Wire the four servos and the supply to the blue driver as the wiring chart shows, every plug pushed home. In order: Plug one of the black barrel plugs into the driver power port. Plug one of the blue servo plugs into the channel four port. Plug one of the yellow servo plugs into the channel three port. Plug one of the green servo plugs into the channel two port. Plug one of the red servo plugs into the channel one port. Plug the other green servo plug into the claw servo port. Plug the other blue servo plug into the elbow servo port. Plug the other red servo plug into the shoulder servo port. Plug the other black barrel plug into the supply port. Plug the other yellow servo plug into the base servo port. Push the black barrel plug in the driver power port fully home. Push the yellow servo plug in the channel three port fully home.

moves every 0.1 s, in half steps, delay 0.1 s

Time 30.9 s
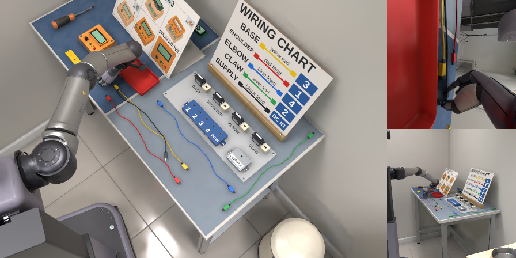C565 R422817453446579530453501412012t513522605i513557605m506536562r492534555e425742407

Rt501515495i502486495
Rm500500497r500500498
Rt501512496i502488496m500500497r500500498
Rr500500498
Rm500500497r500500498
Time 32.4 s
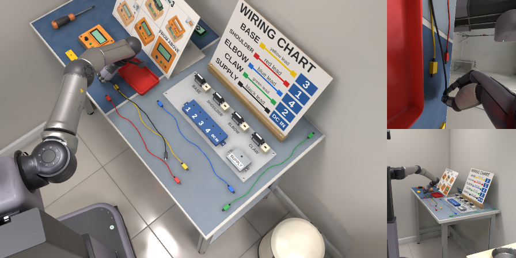C565 R422810453446580528454500411002t513529604i513550605m506538553r492536547e423737407

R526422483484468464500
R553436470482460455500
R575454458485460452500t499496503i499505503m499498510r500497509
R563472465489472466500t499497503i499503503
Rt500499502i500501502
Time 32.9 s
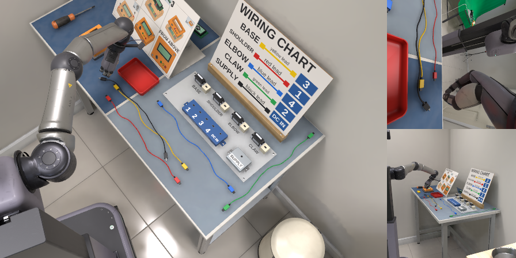C565 R431798448464593511474501403000t513534603i514545604m506537554r492536548e417729407

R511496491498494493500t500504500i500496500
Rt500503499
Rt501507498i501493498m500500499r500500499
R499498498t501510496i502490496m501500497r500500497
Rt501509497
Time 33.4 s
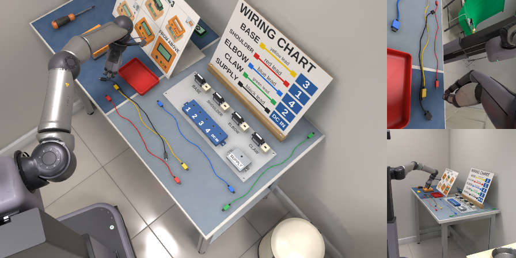C565 R435796446471596506481501402000t513535604i514544605m505536562r492533555e415728407

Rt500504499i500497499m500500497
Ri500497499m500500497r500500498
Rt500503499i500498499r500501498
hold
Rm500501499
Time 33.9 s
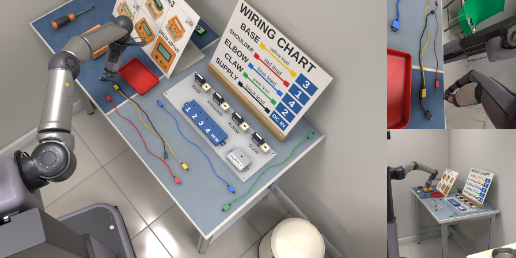C565 R435796446471596506481501402000t512535604i514544605m505536558r492534551e415728407

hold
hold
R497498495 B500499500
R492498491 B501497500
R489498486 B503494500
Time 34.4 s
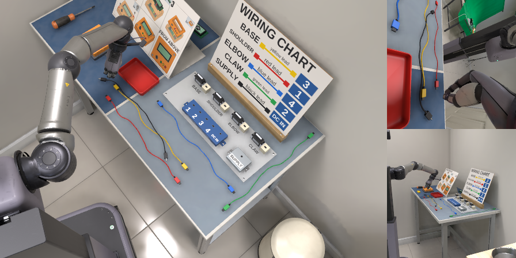C565 R435796446471596506481501402000t512535604i514545605m505537557r492534551e415728407

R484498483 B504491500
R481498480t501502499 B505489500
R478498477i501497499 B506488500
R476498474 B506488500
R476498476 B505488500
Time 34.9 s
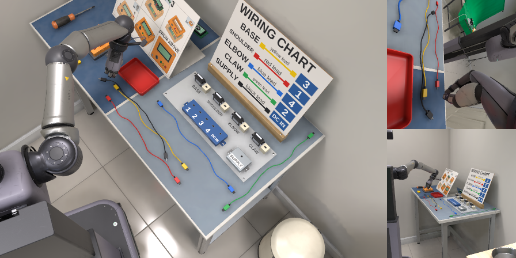C565 R436796446471596506481501402000t513535604i514544605m505537557r492534551e414724410

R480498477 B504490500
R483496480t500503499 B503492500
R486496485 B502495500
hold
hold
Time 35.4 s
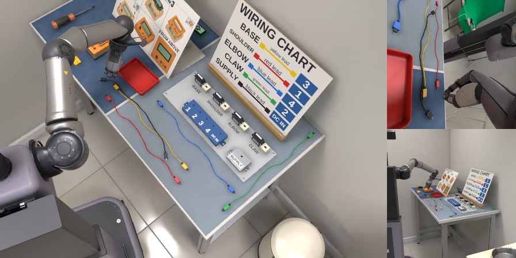C565 R436796446471596506481501402000t513535604i514544605m505537557r492534551e412721413

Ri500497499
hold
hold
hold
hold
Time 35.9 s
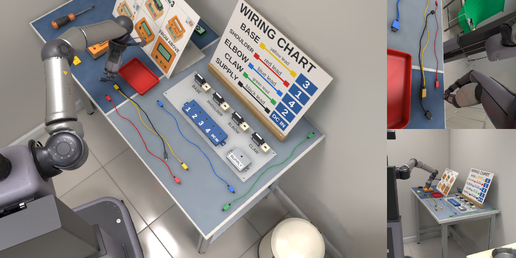C565 R436796446471596506481500402000t513535604i514544605m505537557r492534551e412721413

hold
R491494503504500514500t500502499i500498499m500500501
R482492511506500529500t500496500i500504500m500499502r500500502
R466496523508498542500t500488501i499511501m500499504r500499504
R453504530509498547500t500486501i499513501m500500502r500499505e554514508
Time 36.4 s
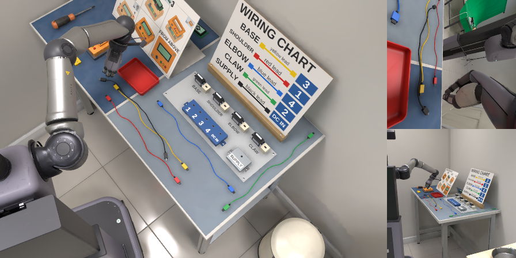C565 R434796447465593508481501402000t512534604i514545605m505537558r492534551e414721413

R448522533509498547500m500500502e560530510
R453538530508500542500i499505500m500500502r500500501
R469552520506500529500t500498500m500500502
R484558510
R496552501
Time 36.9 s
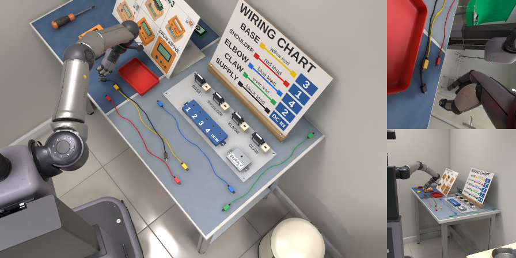C565 R424802454437576511482500402014t512521605i513558606m505536562r492534555e425728415

R499542498
R499524498
hold
R499502498
hold
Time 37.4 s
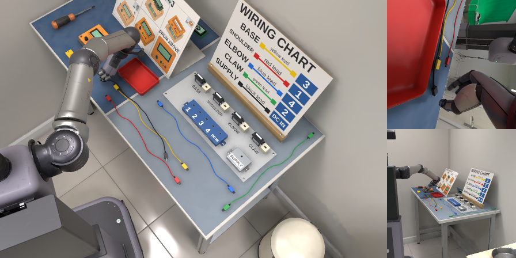C565 R423809454436576512482500402014t512520605i512558606m505537562r492534555e427736415

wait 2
R499510498501500498500
R496524499499500496500
R496534499500500494500
R498534499500500494500
R499526498499500496500
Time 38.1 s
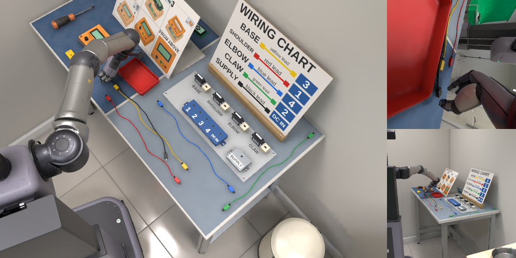C565 R423813454437577512482500402014t512520605i512558606m505537562r492534555e427739415

R499518498
hold
hold
hold
R499492498
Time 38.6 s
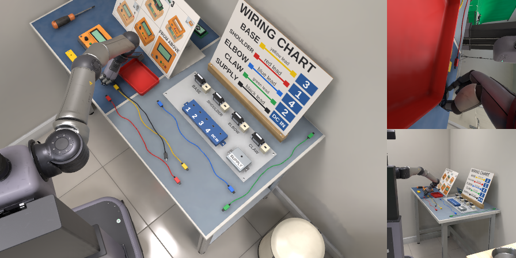C565 R423817454439578511482500402014t512520605i512558606m505537562r492534555e427742415

R499480498t501501500
R499462498
R499452498
R499462498
hold
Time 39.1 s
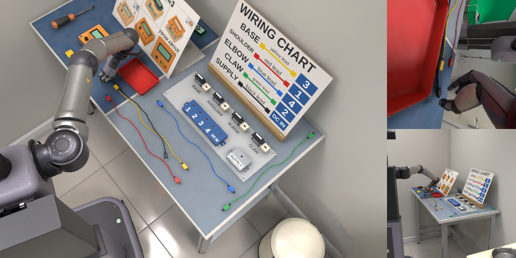C565 R423811454439578512482500402013t513521605i512558606m505537562r492534555e426737415

R499492498
hold
hold
R499510498
R499524498
R499534498
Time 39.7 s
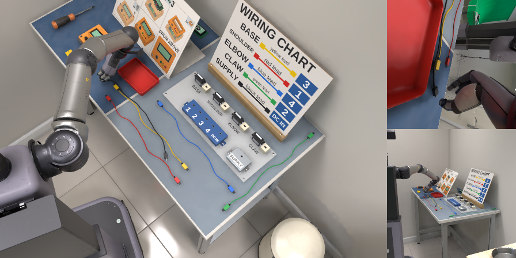C565 R423810454439578511482500402013t513521605i512558606m505537562r492534555e425736415

R499534498
R499526498
R501516498
R501508498
hold
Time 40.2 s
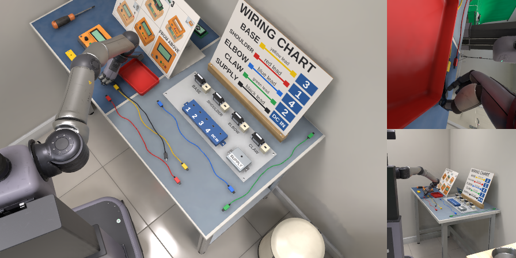C565 R423817454439578511482500402013t513521605i512558606m505537562r492534555e427742415

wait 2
R499500498t500502500i500498500
R499498498t501504500i501494500
Rt501505500i501493500
Rt500505500i501492499
Rt500505500i501492499
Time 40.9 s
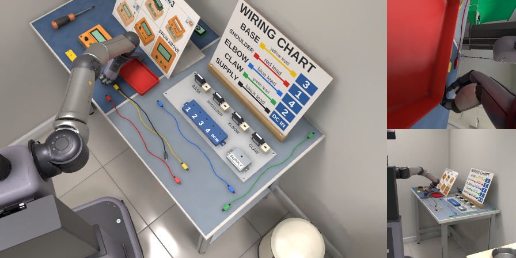C565 R423817453439578511482500402009t512524605i512555606m505537562r492534555e427742415

Rt500505500i501493500
Rt500505500
Rt500505498i501493497
Rt501512495i502488494m500500498r500500498
Rt502517493i503482491m500500497
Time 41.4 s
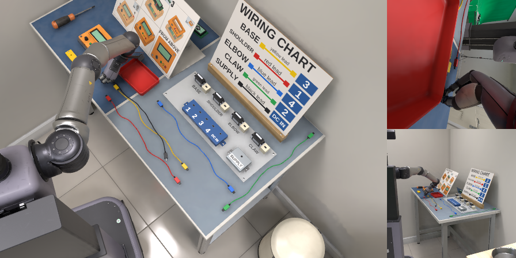C565 R423817453439578511482500402003t512527605i513550607m505537562r492534555e427742415

Rt501512496i502489496r500500497
Rt501507498i501493498m500500497
Rr500500498
Rm500500497r500500498
Rr500500498
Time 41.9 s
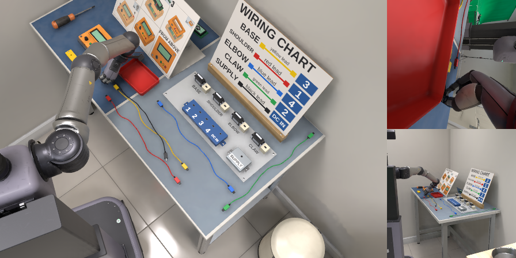C565 R423817454439578511482500402002t512528604i513549605m506537558r492534552e427742415

hold
R499490498t501506498i501494498m500500498r500501498
R499474498
R496452499499500496500i501495498
R496432499498496491500t501505499r500501500
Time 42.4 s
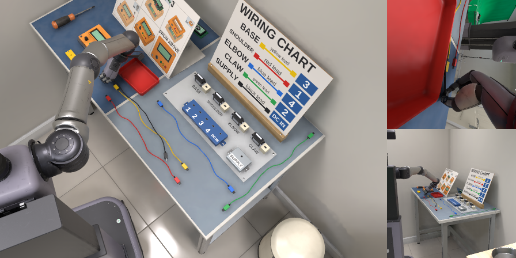C565 R423815454439578511482500402003t513528604i513549605m506537555r492534549e426740415

R504422495497488480500
R519420487496478465500m500500501
R543428473496472451500i500496499
R571444457496468444500t500506498i500495498e440442484
R597460441498468445500t501507498i501494498e446452484
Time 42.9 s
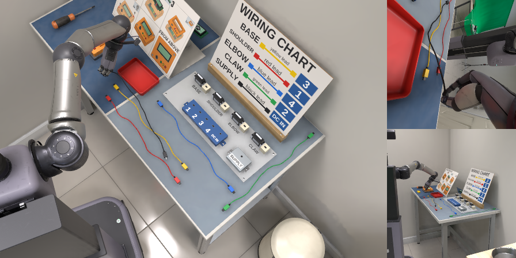C565 R427801452453588504492501400003t513527604i513549605m506537555r492535549e418727415

R614478432499470448500t500508498i501492498m500500499r500500499e453464484
R622488428502472452500t501509497i502491497m500501498
R625496425503474455500t501510497i502490497r500501498
R625498423504476457500m500501498e461508492
R625498423506478460500e464516494
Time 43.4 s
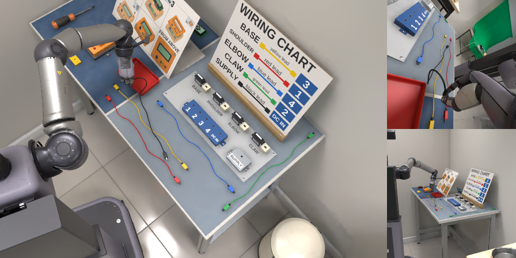C565 R452796438489599499514501401003t513528604i514549605m506538554r492536548e408719411

R625498423508478461500e477522499
R627500423509478463500
R627500423509478463500
R628500421511478464500
R628500421511478464500
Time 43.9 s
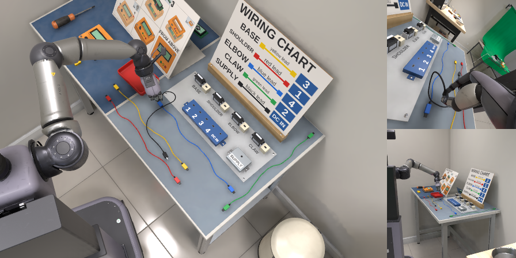C565 R480796423516598506530501405003t513528604i514549605m506538553r492536547e404722411

R628500421513478462500
R628500419515478463500
R628502419518476461500
R628502419521474458500
R627502419524472455500
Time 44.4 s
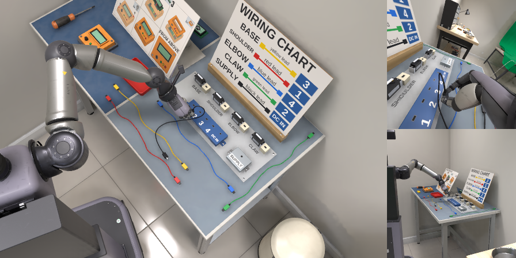C565 R509796407539590521546501411003t513528604i514549605m506538553r492536547e414723413

R615504424526474456500e673436466
R593512432525474457500e676448448
R564522452522478469500
R536530471514486481500
R517528486t503510497
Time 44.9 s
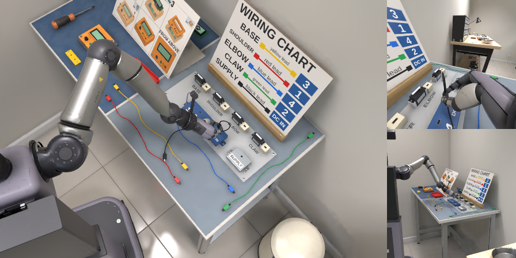C565 R533797394556570545562500422003t513528604i514549605m506538553r492536547e447713407

Rt502507498i500493498
Rt502504499i500496499m500499501r500500501
Rm500499502r500499502
Rm500499503
Rt500504499r500499502
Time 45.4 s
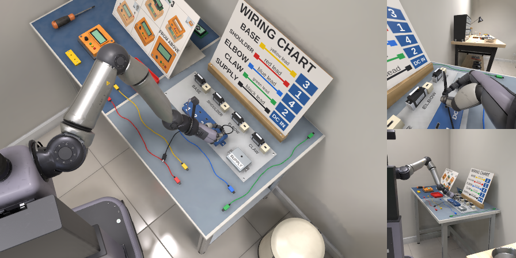C565 R536801392557566548564500423003t514528604i513550606m506537554r492536548e453715405

hold
hold
hold
R498500501
hold
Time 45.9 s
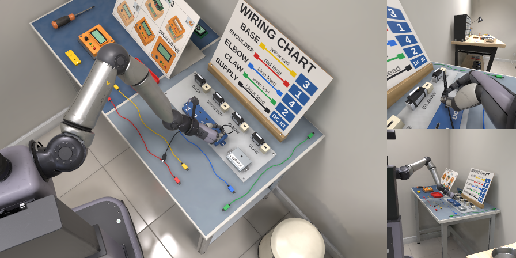C565 R536801392557566548564500423003t514528604i513550606m506537556r492535550e453715405

hold
R498498499
hold
hold
R498508499499500498500
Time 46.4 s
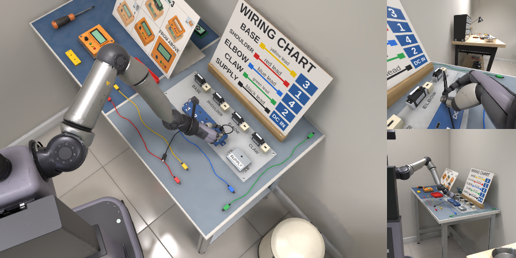C565 R536801392557566548564500423003t514528604i513550606m506537556r492535550e453715406

R496518499497500495500
R496524499496500493500t499504499m500500501
R496522499496500493500
hold
R496506499499500498500
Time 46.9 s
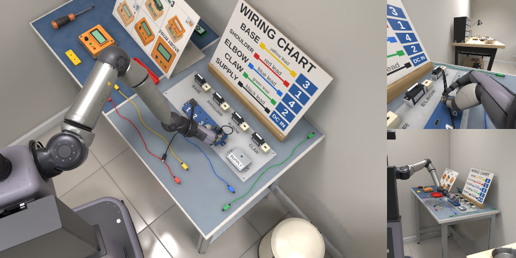C565 R535805392560565547564496423003t513528604i513550606m506537557r492535550e452720407

hold
hold
R498498499
hold
R500498500t500507498i501492497m500500499
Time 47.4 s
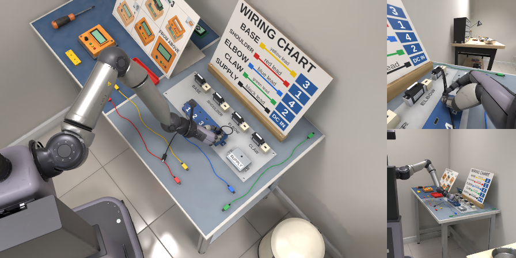C565 R535806392560565547564495423003t513528604i513550606m506537557r492535550e452722408

R500500500504500501500t500508498i501491497m500500498r500500499
R500502500t500509498r500501498
R498504499m500500498
R498506499500500500500m500501498r500501498
R498508499
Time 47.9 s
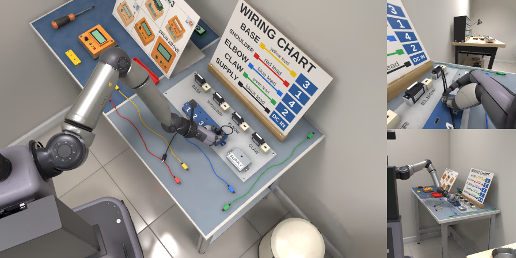C565 R535806392560564548564497423003t512528604i513549605m506537555r492536548e453722407

R498508499
R500510500t501509497i502490497
Rt501511496i502488496
Rt500513495i502487495
R499506502t500515495i503485494
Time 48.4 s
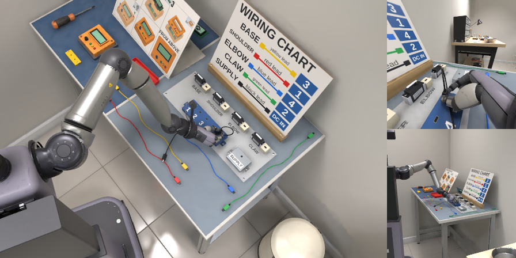C565 R535808392560564547564496423003t514528604i514549605m506538553r492536547e453723408

Rt500516494i503483493m500500499
Rt500518493i503481492
hold
hold
hold
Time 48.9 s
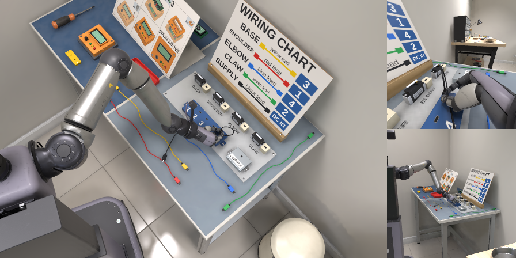C565 R535808392560564547564496423002t514529604i513549605m506538552r492536547e453723408

R496504499502500499500
R496504499506500495500
R496504499506500495500
hold
hold
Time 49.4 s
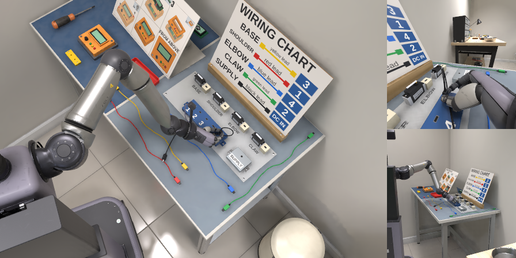C565 R535808392562562549564497423002t514529604i513549605m506538552r492536547e454724408

hold
hold
hold
hold
Rt499517493i504481491
